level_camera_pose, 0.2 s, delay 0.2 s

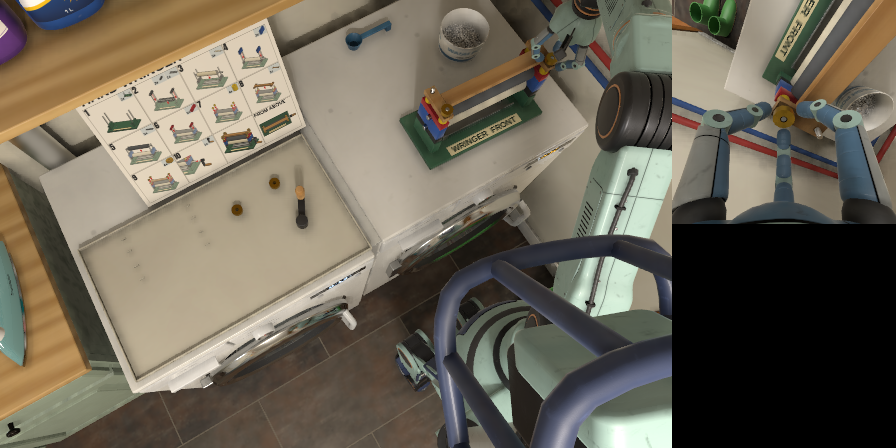R 459 924 649, 0 100 0, -50 -1 87, 34, tips 0 -25 146, 22 12 146, -22 12 146. Base. Camera 1125, 0 96 29, 100 0 0
R615731412500600500450499587034t500500500i500500500m500500500 B500500500

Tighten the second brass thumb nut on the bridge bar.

R615731412499600500401499517034m500499500
